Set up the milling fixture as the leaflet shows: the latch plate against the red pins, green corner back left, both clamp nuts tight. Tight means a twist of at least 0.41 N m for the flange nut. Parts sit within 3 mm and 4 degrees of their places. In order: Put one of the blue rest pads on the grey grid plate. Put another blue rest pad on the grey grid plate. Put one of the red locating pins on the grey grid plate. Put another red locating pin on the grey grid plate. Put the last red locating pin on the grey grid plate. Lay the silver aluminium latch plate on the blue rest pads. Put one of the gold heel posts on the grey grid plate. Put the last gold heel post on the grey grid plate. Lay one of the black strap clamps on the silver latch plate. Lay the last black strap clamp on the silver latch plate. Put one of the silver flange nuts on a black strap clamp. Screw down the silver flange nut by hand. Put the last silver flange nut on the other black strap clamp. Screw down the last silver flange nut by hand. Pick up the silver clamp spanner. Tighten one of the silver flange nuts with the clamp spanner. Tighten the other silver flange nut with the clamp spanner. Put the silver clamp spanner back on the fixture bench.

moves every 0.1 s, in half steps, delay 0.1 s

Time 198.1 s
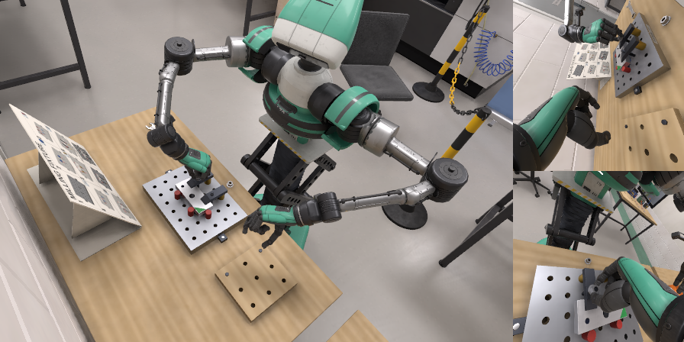C549 R483720428500600500600500494003t514534624i517560625m507544570r490540562l479539556e457658507 L530706366458582461586522454032t515486624i515421625m506456574r490460566l479461560e650657392

R500500500499610497500m500500497r500500497l500500498e482478595
R500500500498606499500m500500497r500501497l500500498
R500500500498594499500
R500502500500586500500t504519493m500500497r500501498l500501498e505440537
R501502498501576498500
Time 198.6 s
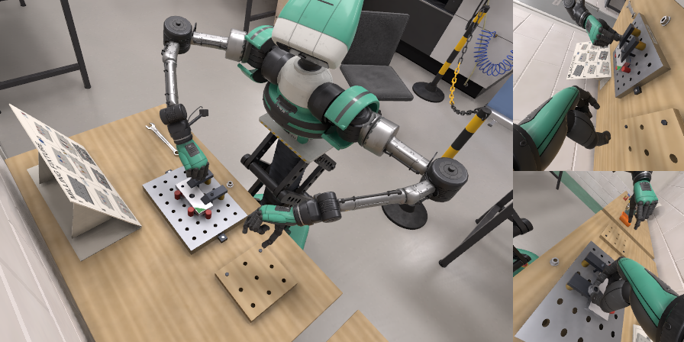C549 R482720428500600500555500417004t514533624i518559625m507544566r490541558l479540553e455648526 L530706366458582461586522454032t515486624i515421625m506456574r490460566l479461560e650657392

R499502497500564500500e517424501
R498504499500556500500i501482493m500501498r500501499l500501499
R500504500500556500500e514454493
R500504500501560498500e499506497
R498504499501566498500t505520493i503483494r499501499l500501499e487542505
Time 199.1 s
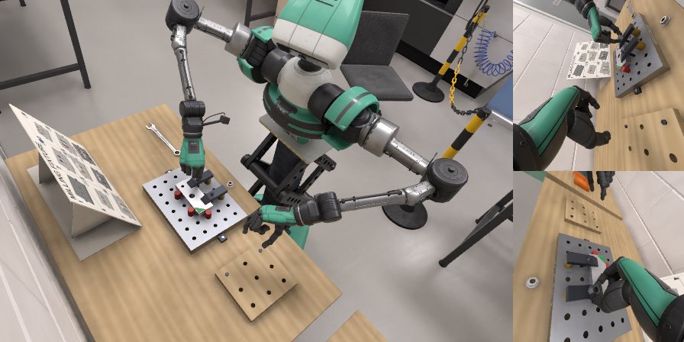C549 R482720428500600499509499400004t514533624i516559625m507545563r490542557l478541551e458635525 L530706366458582461586522454032t515486624i515421625m506456574r490460566l479461560e650658392

R496502498500570500500e485556495 Le500496500
R496502498502582501500
R497502497502598501500
R497504497502608501500e508506414
R497502497502610501500
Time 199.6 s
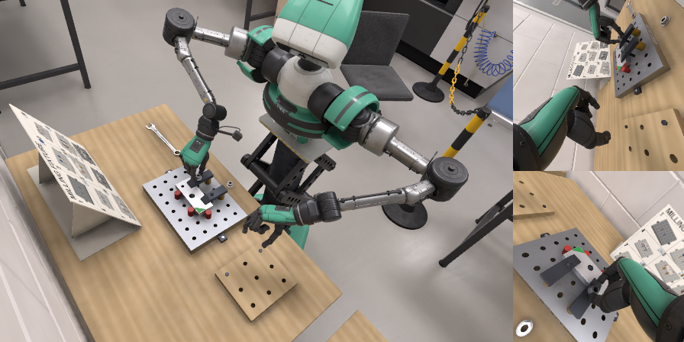C549 R482720429501600499438500422005t516532624i516558625m507545563r490542556l478542551e456643521 L530706366458582461586522454032t515486624i515421625m506456574r490460566l479461560e650657392

R497502497502610501500e526506398
R497502497502610501500e535504397
R497502497502610501500
R499502497504608502500e537518418
R499500497504578500500
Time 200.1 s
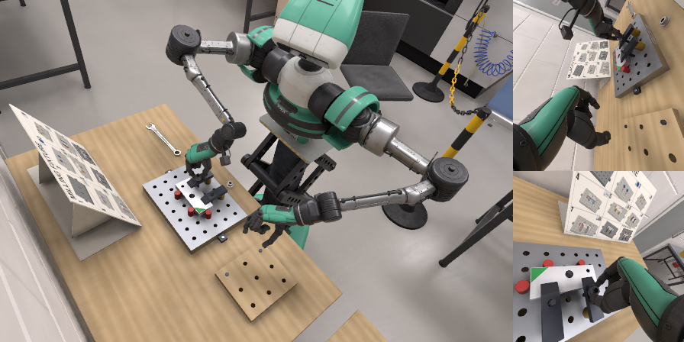C549 R482720429501600498401501510005t514531624i516558625m507545563r490542556l478542551e463645497 L530706366458582461586522454032t515486624i515421625m506456574r490460566l479461560e650657392

R497500497503536499500
hold
hold
R501500498502496501500t506519494i502486495r500501500e504494495
R502500496502492501500t503509498i501494498
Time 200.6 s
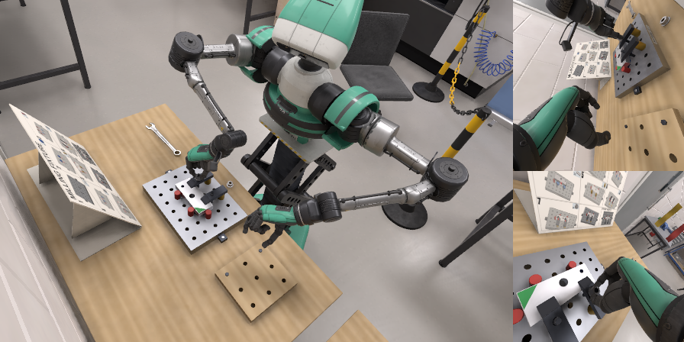C549 R482720429500600498406501535005t514532624i516558625m507545563r490542556l478542551e466647490 L530706366458582461586522454032t515486624i515421625m506456574r490460566l479461560e650657392

R502500496500480500500t500499500i500499500r500499500
R502500496500462500500i500500499r500499500
R501500498500434500500t500498500i500501500
R501500498502408501500t500497500i500501500e476476559
R500500500502396501500t500496500i500503500
